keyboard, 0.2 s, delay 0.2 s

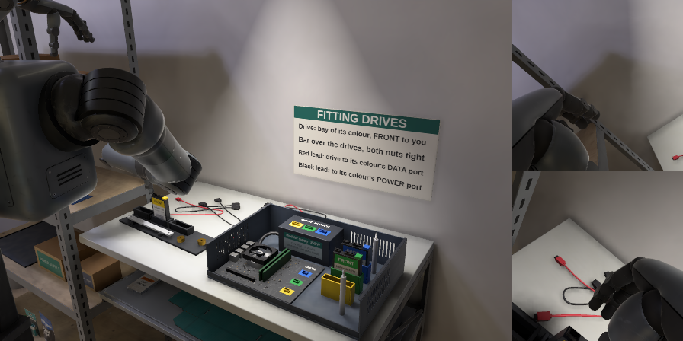R -338 502 1273, 1 100 0, 57 -1 82, 38, tips 17 20 123, 26 74 124, 6 74 125, -15 74 121. L -501 45 1183, 8 97 25, -48 26 -84, 96, tips 17 13 122, 29 -106 123, 6 -107 125, -18 -107 121. Base. Camera 636, -1 34 94, 100 3 0

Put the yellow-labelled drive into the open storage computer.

R> a2 f7 s3 x9 thumb 0 5 0 index 0 -4 0 middle 0 -5 0 ring 0 -4 0
